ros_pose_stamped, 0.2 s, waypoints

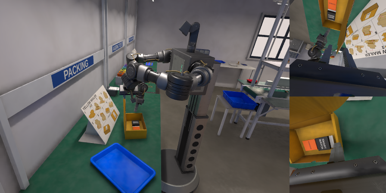R 426 -32 103, 24 14 -96, 2 -99 -14, 0. L 514 186 334, -4 -65 -76, 100 -3 -3, 34. Base. Camera 610 1115 774, -20 -89 -42, -98 18 8
right_pose: {position: {x: 0.4264, y: -0.0320, z: 0.1028}, orientation: {x: -0.990, y: -0.002, z: -0.123, w: 0.069}}
right_gripper: {position: 0.0000}
left_pose: {position: {x: 0.5142, y: 0.1862, z: 0.3341}, orientation: {x: 0.671, y: 0.655, z: -0.259, w: 0.232}}
left_gripper: {position: 0.0342}
base: {forward: 0.0000, left: 0.0000, turn_left: 0.000}

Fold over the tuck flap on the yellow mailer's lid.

right_pose: {position: {x: 0.4269, y: -0.0328, z: 0.1024}, orientation: {x: -0.990, y: -0.002, z: -0.123, w: 0.069}}
left_pose: {position: {x: 0.5290, y: 0.1872, z: 0.3179}, orientation: {x: 0.665, y: 0.661, z: -0.256, w: 0.235}}
left_gripper: {position: 0.0312}
